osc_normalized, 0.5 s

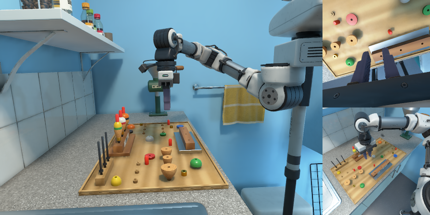R 624 83 171, 0 0 -100, 13 -99 0, 24. Base. Camera 494 776 299, 21 -96 -19, -98 -21 -3

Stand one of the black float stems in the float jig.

[0.355, 0.659, -0.144, 0.004, 0.009, 0.081, 0.57, 0.000, 0.000, 0.000]
